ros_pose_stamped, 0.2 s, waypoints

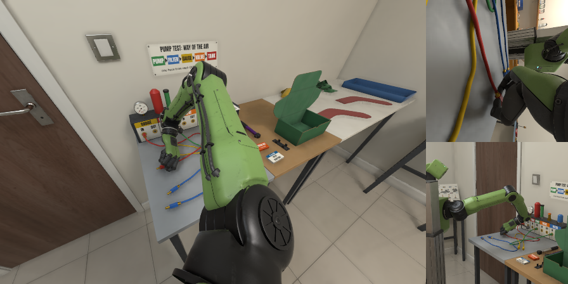R 411 -355 9, 32 65 -69, -89 45 1, 1, tips 18 35 105, 19 58 107, 7 44 67, -10 40 59. Base. Head -69 40. Camera 81 -80 470, 28 -71 -64, -93 -36 0
pose: {position: {x: 0.4106, y: -0.3553, z: 0.0092}, orientation: {x: -0.481, y: 0.783, z: 0.211, w: 0.333}}
gripper: {position: 0.0010}
thumb: {thumb_x: 0.0175, thumb_y: 0.0351, thumb_z: 0.1046}
index: {index_x: 0.0194, index_y: 0.0583, index_z: 0.1069}
middle: {middle_x: 0.0065, middle_y: 0.0440, middle_z: 0.0669}
ring: {ring_x: -0.0100, ring_y: 0.0402, ring_z: 0.0591}
base: {forward: 0.0000, left: 0.0000, turn_left: 0.000}
head: {pan: -1.199, tilt: 0.700}

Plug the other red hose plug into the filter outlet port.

pose: {position: {x: 0.4112, y: -0.3573, z: 0.0302}, orientation: {x: -0.468, y: 0.788, z: 0.222, w: 0.334}}
gripper: {position: 0.0000}
thumb: {thumb_x: 0.0191, thumb_y: 0.0475, thumb_z: 0.0982}
index: {index_x: 0.0213, index_y: 0.0443, index_z: 0.0995}
middle: {middle_x: 0.0065, middle_y: 0.0440, middle_z: 0.0639}
ring: {ring_x: -0.0100, ring_y: 0.0413, ring_z: 0.0561}
base: {forward: -0.0001, left: 0.0000, turn_left: -0.001}
